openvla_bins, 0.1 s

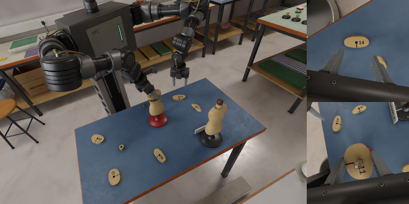R 5 -48 873, 51 46 73, 41 62 -67, 58. L 172 -114 1059, 11 70 71, 96 12 -26, 62. Base. Camera 809, -11 -70 -71

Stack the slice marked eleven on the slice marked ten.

128 130 130 128 129 128 125 128 128 128 128 128 128 145 128 128 128
